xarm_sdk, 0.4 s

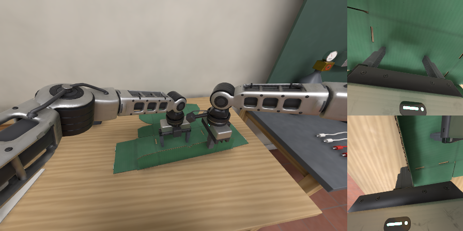R 436 -154 74, 0 0 -100, 98 18 0, 0. L 508 -25 15, 1 0 -100, 18 -98 0, 100. Base. Camera 122 -3 468, 78 -3 -62, -4 -100 0
right.set_servo_cartesian([436.1, -153.6, 74.3, -179.7, -0.1, 100.6])
right.set_gripper_position(0)
left.set_servo_cartesian([508.0, -24.7, 14.8, 180.0, -0.5, 10.3])
left.set_gripper_position(771)
base.move(0.0, 0.0, 0.0)

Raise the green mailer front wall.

right.set_servo_cartesian([480.2, -147.0, 42.5, -179.9, 0.0, 100.5])
left.set_servo_cartesian([507.1, -23.6, -4.2, 179.6, -0.2, 10.3])
left.set_gripper_position(773)
base.move(-0.3, -0.1, 0.0)
